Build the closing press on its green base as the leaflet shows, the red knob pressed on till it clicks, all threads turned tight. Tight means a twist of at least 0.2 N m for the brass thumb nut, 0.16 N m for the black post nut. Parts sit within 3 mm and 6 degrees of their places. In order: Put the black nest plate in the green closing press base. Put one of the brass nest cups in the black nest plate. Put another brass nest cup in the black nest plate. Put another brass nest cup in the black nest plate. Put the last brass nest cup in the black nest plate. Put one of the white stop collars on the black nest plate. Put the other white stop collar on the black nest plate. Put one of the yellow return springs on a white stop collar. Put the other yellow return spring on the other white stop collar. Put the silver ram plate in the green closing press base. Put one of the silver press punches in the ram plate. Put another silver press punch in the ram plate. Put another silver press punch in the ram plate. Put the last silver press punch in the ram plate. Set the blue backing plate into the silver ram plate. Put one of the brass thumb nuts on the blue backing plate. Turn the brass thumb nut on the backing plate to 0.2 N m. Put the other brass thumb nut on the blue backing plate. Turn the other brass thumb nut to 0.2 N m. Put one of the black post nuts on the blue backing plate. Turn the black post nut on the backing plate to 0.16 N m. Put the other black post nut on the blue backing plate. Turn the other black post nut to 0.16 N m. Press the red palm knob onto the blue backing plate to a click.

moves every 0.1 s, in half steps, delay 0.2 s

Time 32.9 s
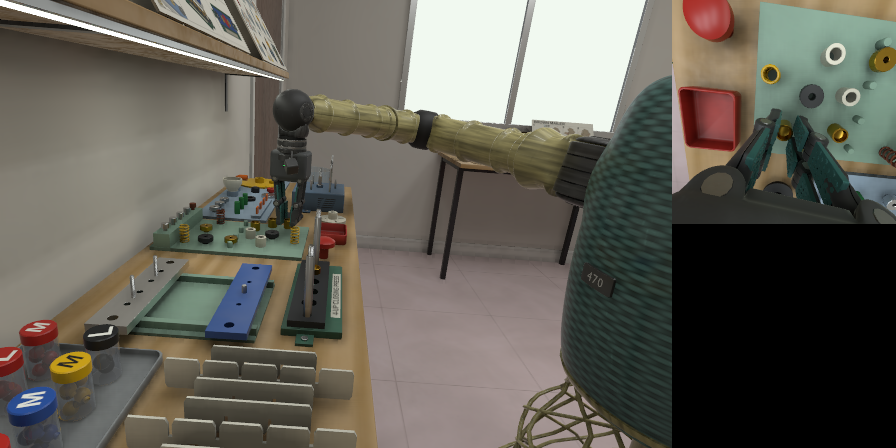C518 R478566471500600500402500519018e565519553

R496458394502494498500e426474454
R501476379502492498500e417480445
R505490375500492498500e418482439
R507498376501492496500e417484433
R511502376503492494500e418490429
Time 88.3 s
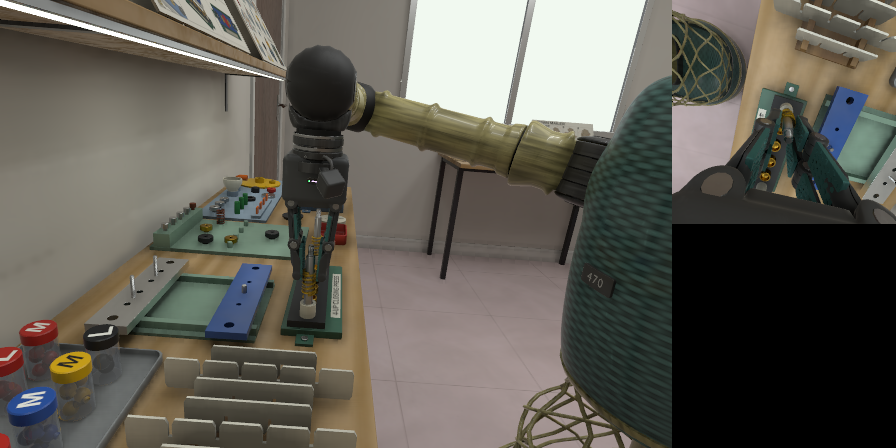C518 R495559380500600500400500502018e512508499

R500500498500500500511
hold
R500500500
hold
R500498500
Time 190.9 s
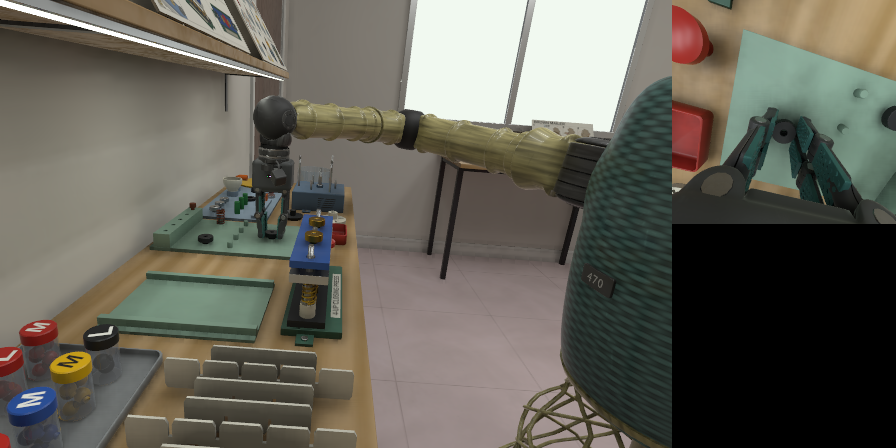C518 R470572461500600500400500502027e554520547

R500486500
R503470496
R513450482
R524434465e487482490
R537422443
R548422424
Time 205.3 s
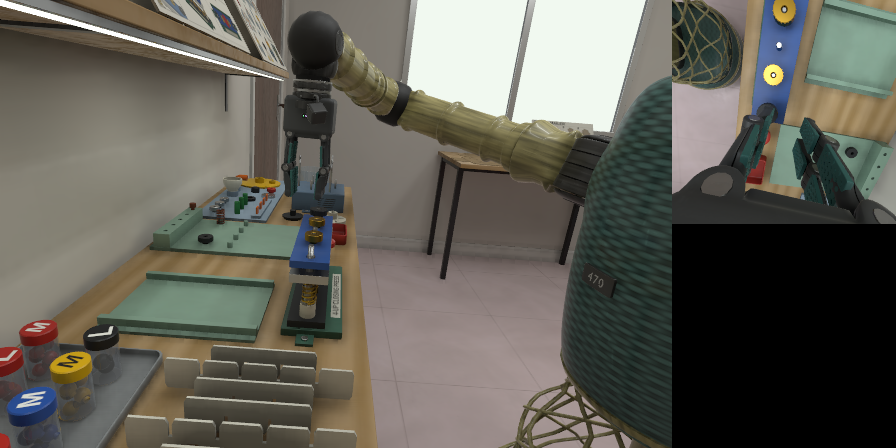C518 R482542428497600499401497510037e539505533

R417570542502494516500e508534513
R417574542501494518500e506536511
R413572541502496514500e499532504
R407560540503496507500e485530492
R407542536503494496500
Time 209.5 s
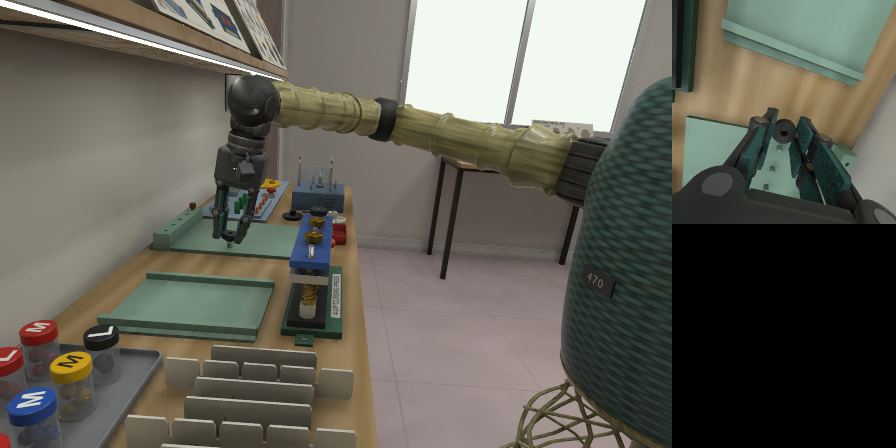C518 R460561425484599501401484502026e531513527

R562442412498500484500e462464448
R558440412498498486500e460462441
R556442412500498488500e461466439
R556446410500500490500e461464435
R559454408499500492500e463468436
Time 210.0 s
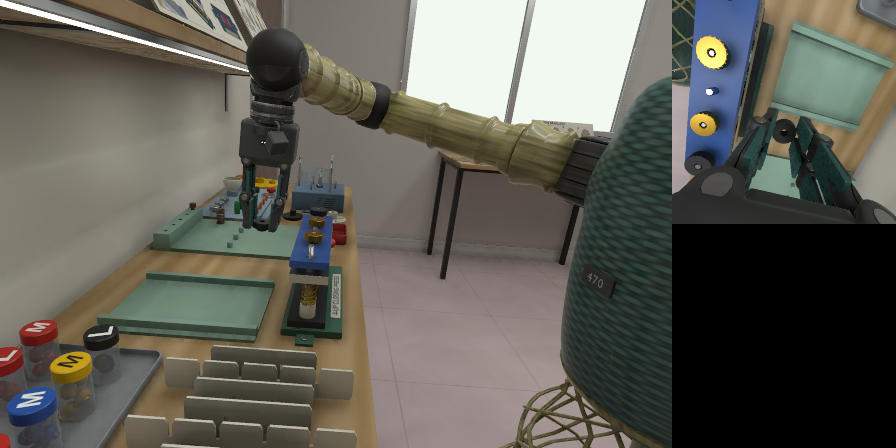C518 R479545399496600501400496501026e521504513

R560464410499500494500e465474436
R557480418e469480439
R546500436
R533516458498500498500
R517516478
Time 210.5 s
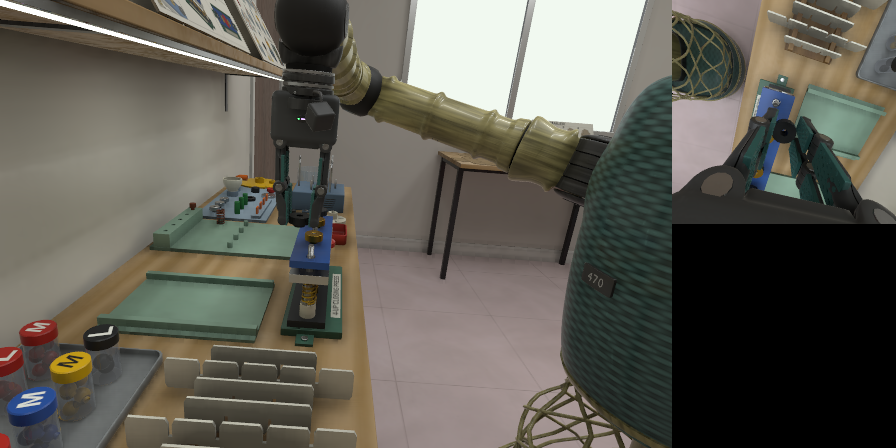C518 R493539378499600501400499502026e513497497

R505512493
hold
hold
hold
hold
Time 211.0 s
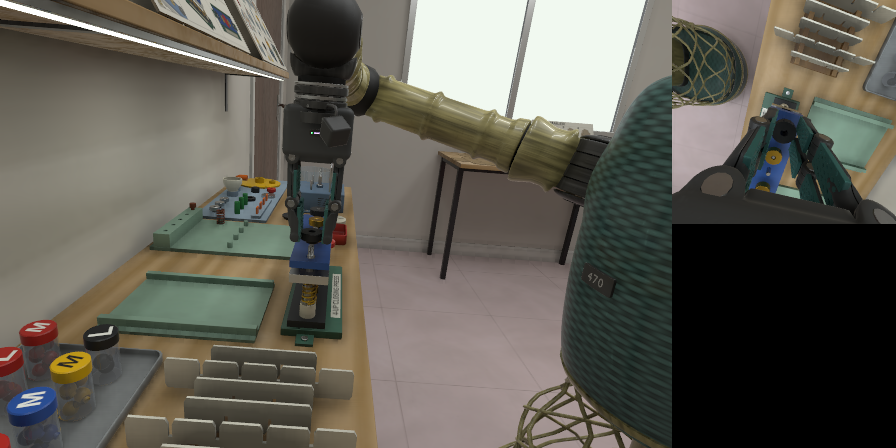C518 R495542377500600500400500502026e512497495

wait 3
R500502498
R500506498
R502510500
R502512500
R500512500
R500510500e498512502
hold
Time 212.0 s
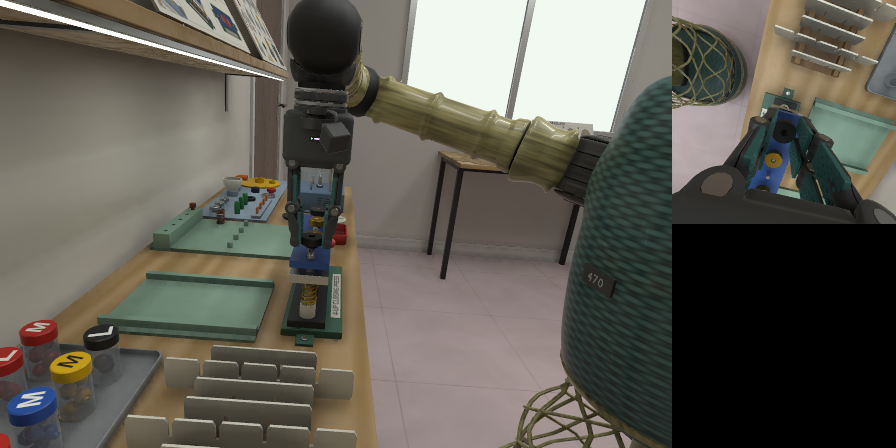C518 R495544377500600500400500502026e512498495

hold
hold
R500500498500500500510
R500500498500500500505
hold
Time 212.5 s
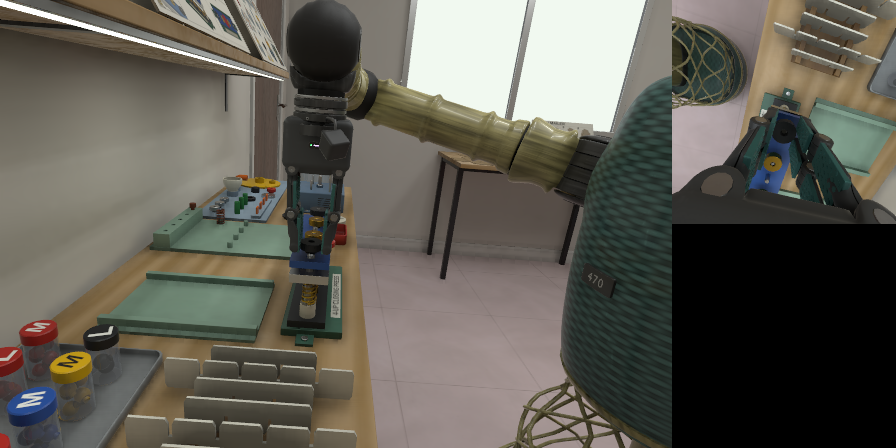C518 R495545377500600500400500502030e511499495

R500498500
R500502500
R502506500
R498506500
R490502500
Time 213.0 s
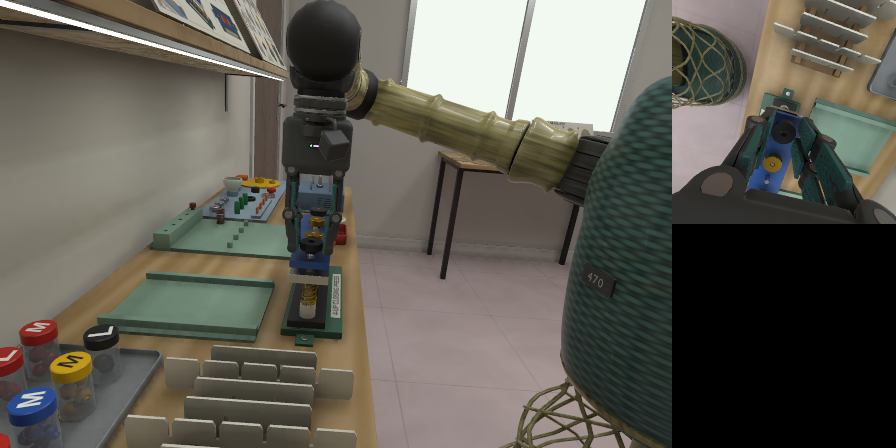C518 R495546377500600500400500502032e511499495

R490500488
R493500469e485500467
R500500464e485500467
R512500477e493496481
R517500505500500502500e503500507
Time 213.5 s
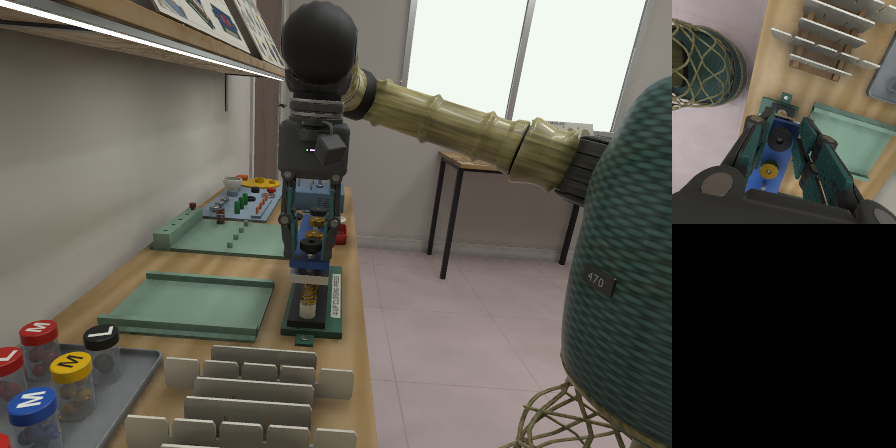C518 R494546372501600500400501502032e509499491

R514498530
R511498544
R510498550
R502498539e517508535
R489498519e504512513
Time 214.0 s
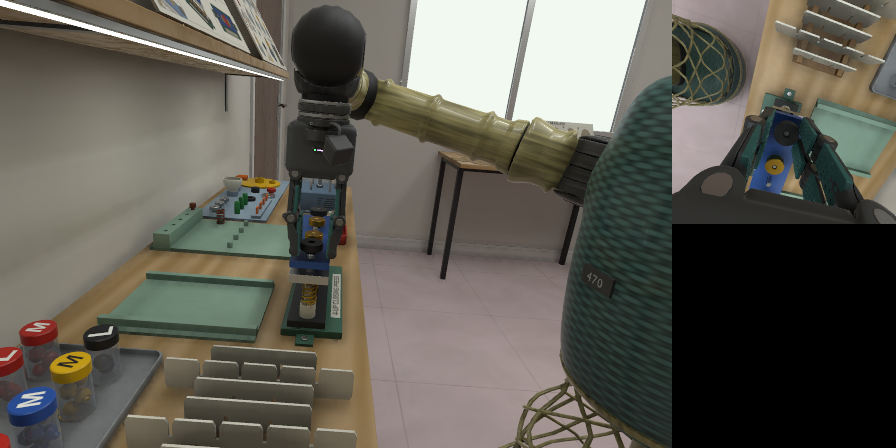C518 R495547381499600500400499502033e513499498

R485498494
R489498468
R491498454
R492498450e479494454
R500498462e483500465
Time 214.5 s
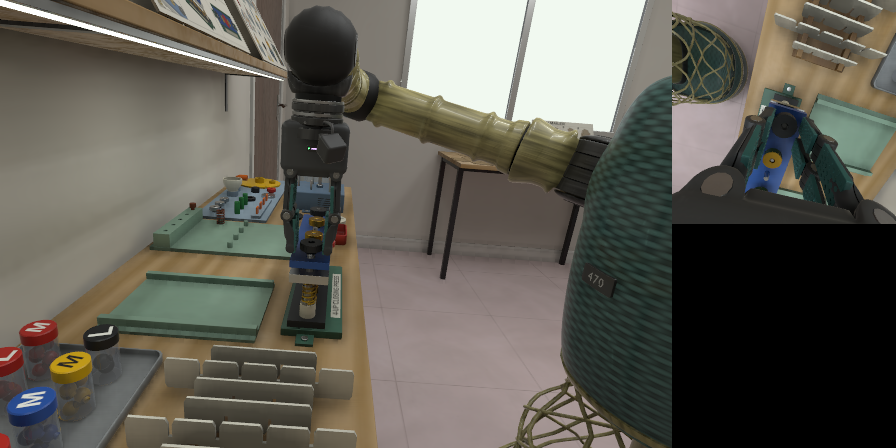C518 R494546375501600501400501501034e511499495

R511498479
R517498505
R514498528
R509498544e520508543
R511498548e520512542
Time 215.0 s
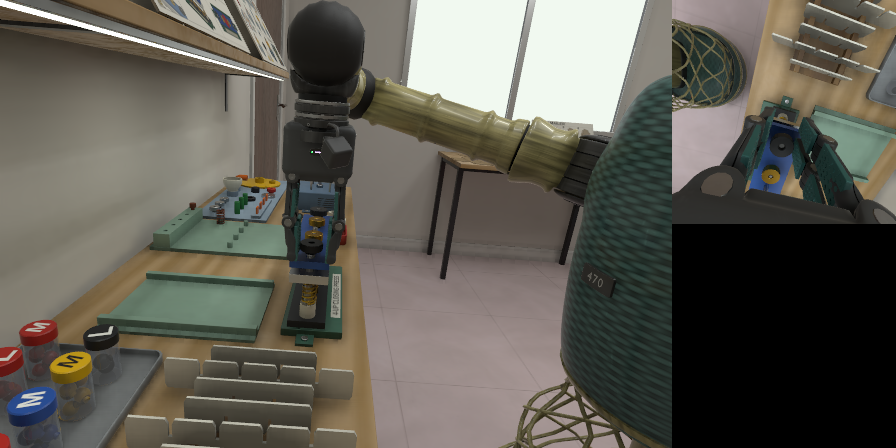C518 R495546374499600500400499502034e510499493

R502498539
R491498519
R485498494
R489500468
R491500454e478498458
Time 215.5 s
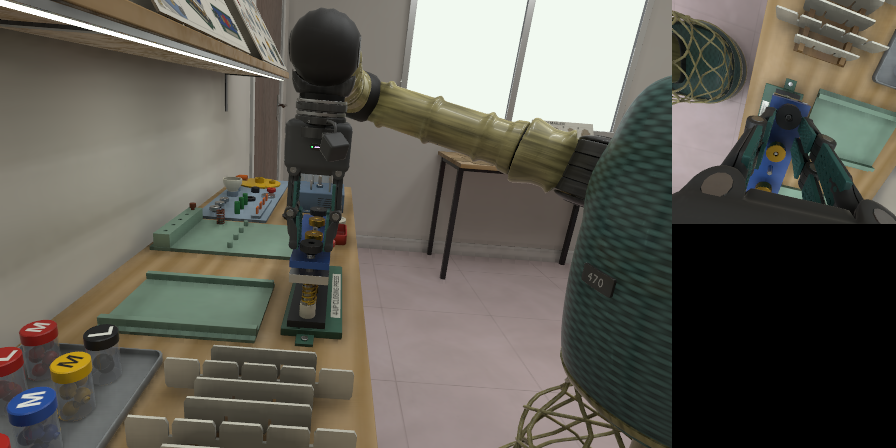C518 R494546381500600500400500501033e513500499

R492498450e477500454
R500498462
R511498479
R517498505
R512498530
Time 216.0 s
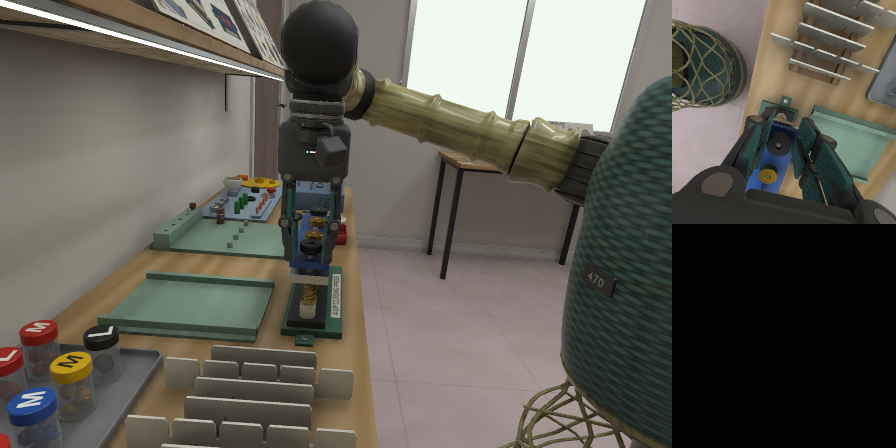C518 R495546372500600501400500502033e509499490

R509498544e518512541
R511498548
R500498538
R491498521
R485498494
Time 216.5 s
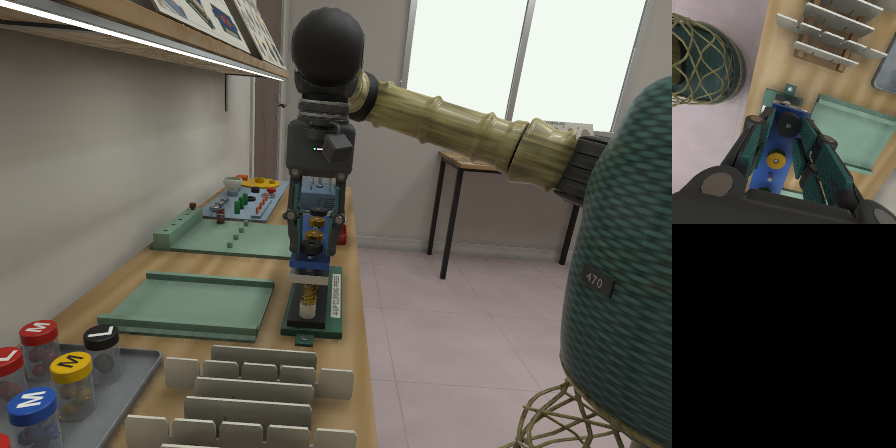C518 R495546382499600500400499502032e513500500

R489500468e483500469
R491500454e478500458
R492500450e479496454
R500500462
R511500479
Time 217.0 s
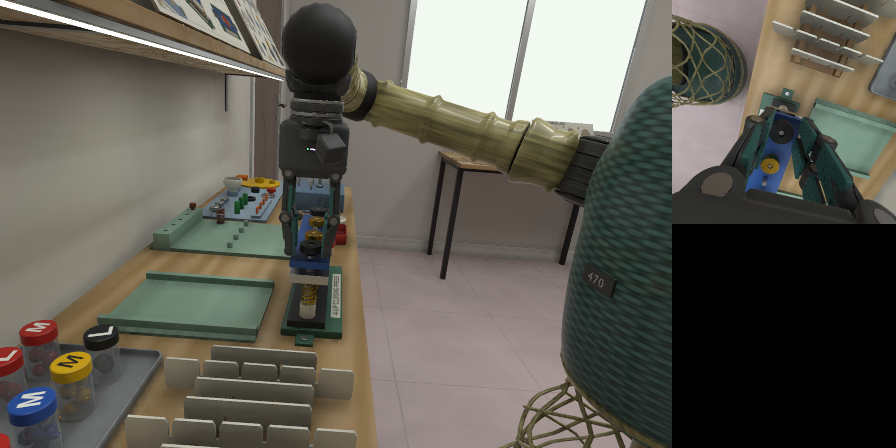C518 R494546374501600501400501501033e510500492

R517498505
R514498530
R511498534e513508532
R509498518
hold
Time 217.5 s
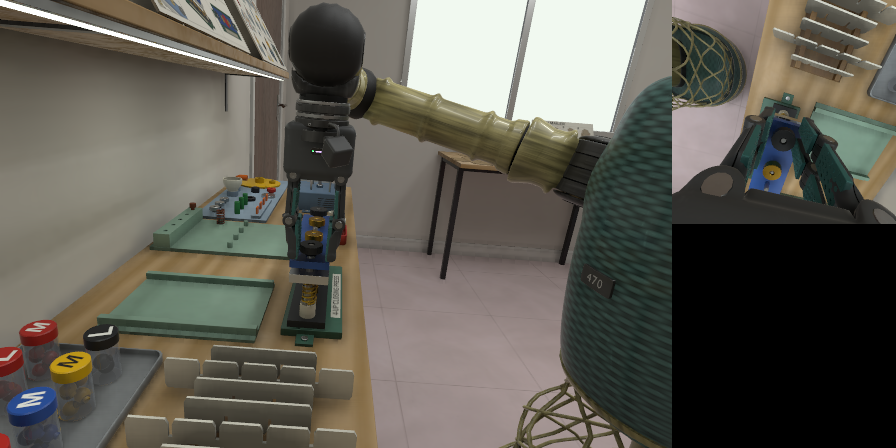C518 R496547377499600500400499501034e511500495

hold
R507498521
R506498537
R497498532
R485496508e500508502
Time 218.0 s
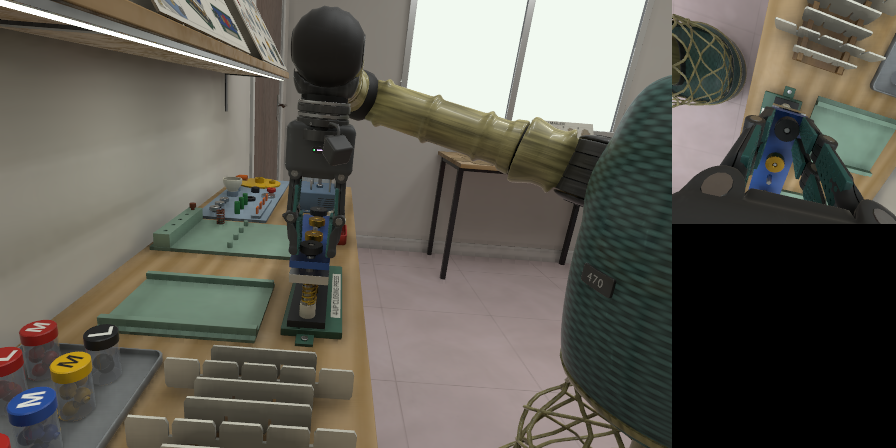C518 R496547380499600500400499502034e513500499

R485498479e489504482
R490500460e481494463
R491498452e478494456
R493498452e480496457
R505498470e490496476
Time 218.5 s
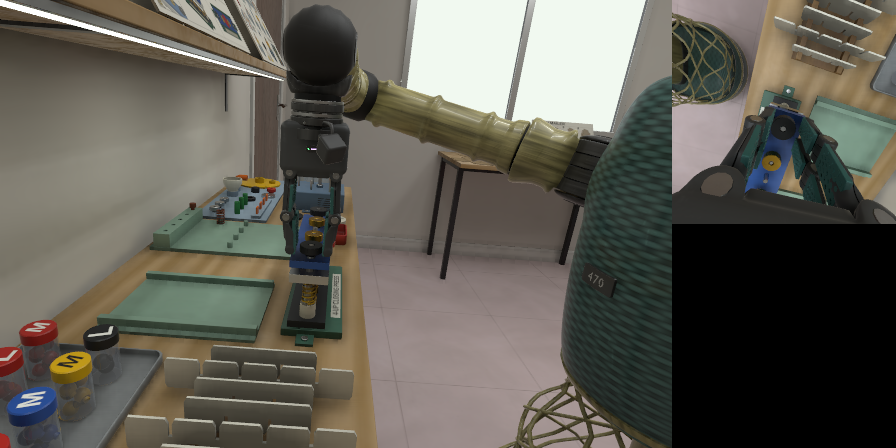C518 R494546375501600501400501501034e510500493

R517498493
R516500517
R510500538
R511500548e521510546
R507500546e520510542
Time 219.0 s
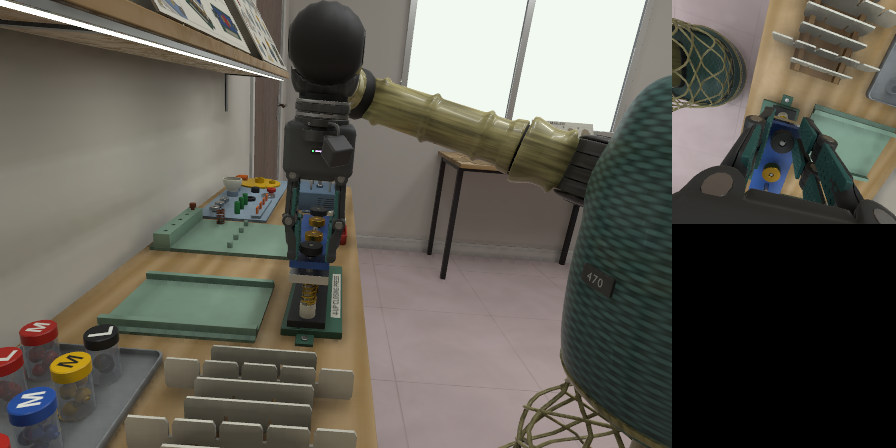C518 R495546375499600500400499501034e511499494

R495500530e511508522
R486498510
R484500483
R490500460
R492500448e477498454
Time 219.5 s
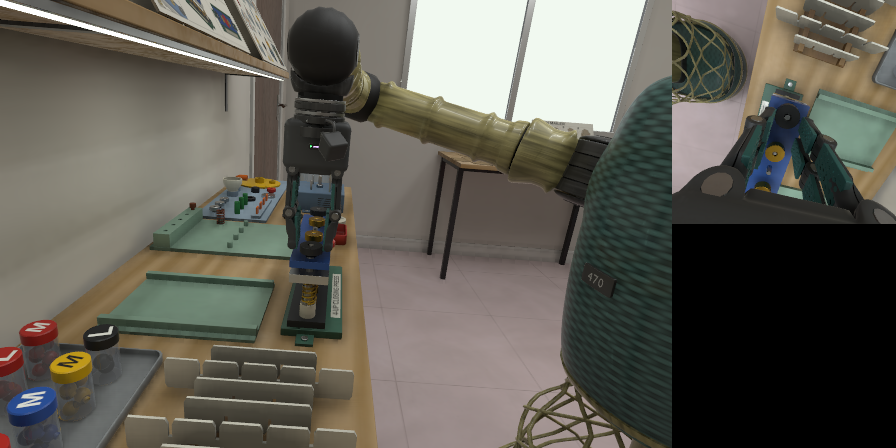C518 R494546381500600500400500501034e513500498

R492500448
R499500465
R505500483497500504500
R504500513498490502500
R503500535498476500503e513516534
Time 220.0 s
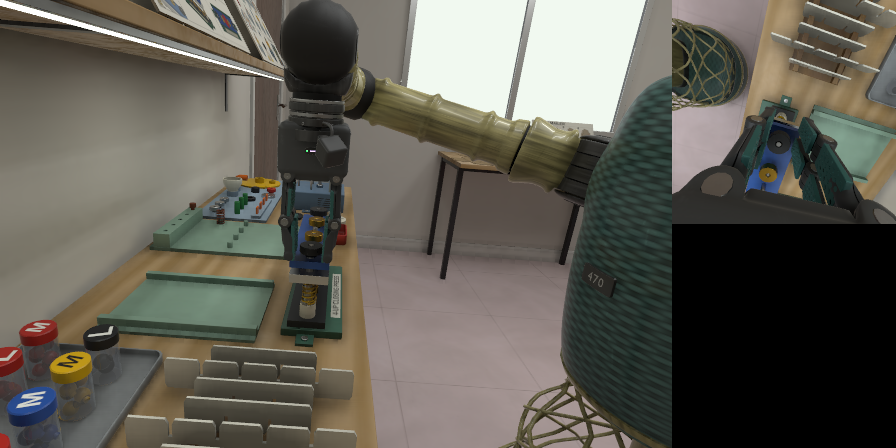C518 R495546372500600501400500501032e509499490

R502500529498450500500e510520530
R500500510500434500500e500518510
R500500498502456500500
R500500498500484500484
hold
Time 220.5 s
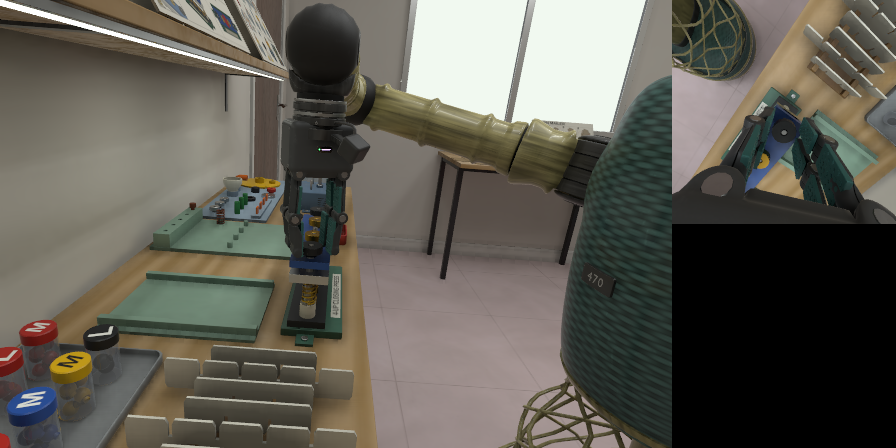C518 R495546376500600500408500461035e510503495

hold
hold
R500500500500504500500
R500500500500516500500
R500500500500528500500
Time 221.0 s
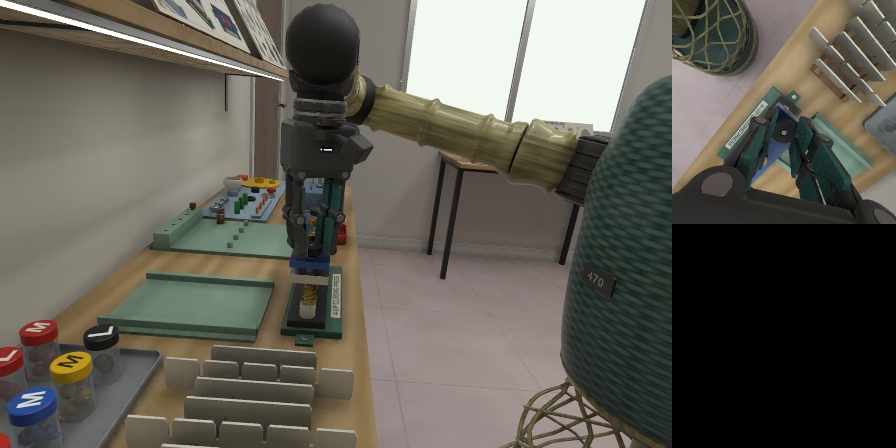C518 R495546377500600500407500462026e510503495

R500500500500534500500e502494500
R500500500502536500500
R500500498500538500500e500496498
R500500500500534500500
R500500500500522500500
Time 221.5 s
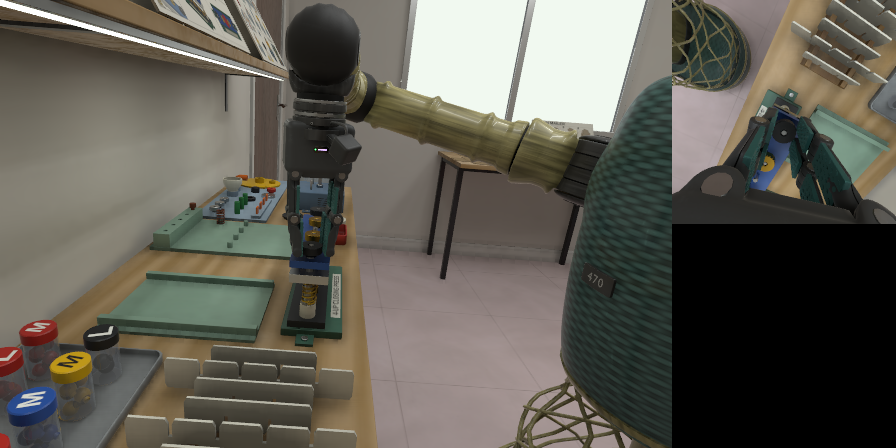C518 R495546377500600500401500489027e511501495

hold
hold
R500500498500502500510
hold
hold
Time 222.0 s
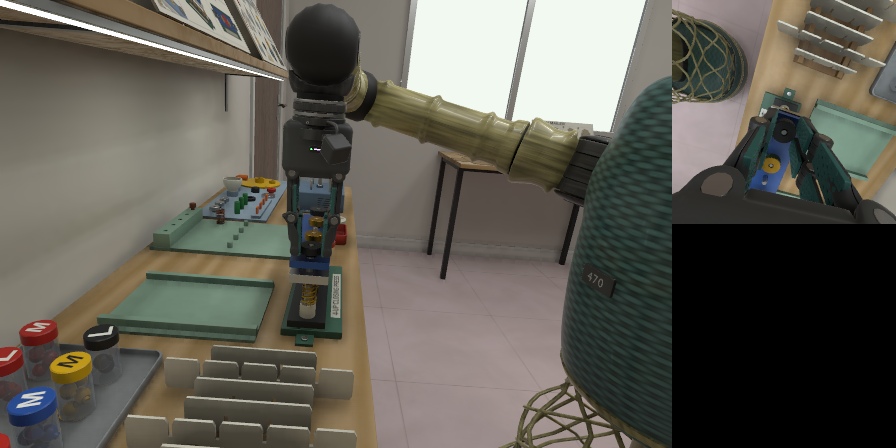C518 R495546377500600500400500498034e511500495

hold
R502496500
R502486502
R501474506
R500464526e515490523
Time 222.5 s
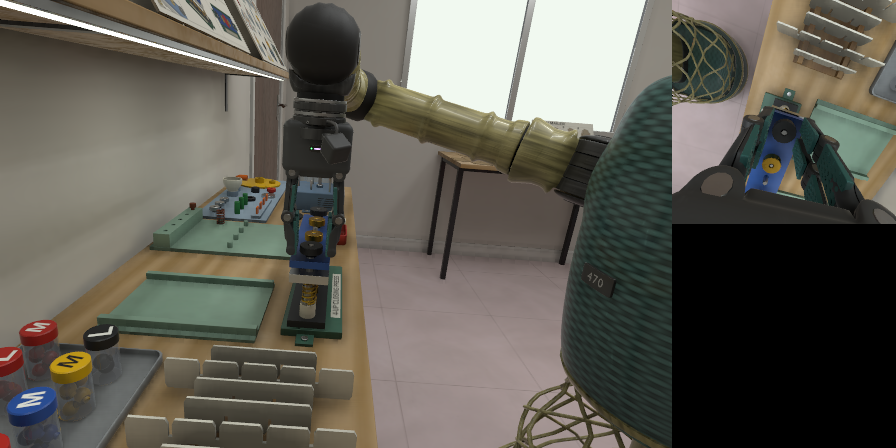C518 R495544377500600500400500499037e511499495

R500462551500502502515e526496544
R504472582e543498573
R504484606e556512594
R504496618498502500500e567522601
R502508622e575526603
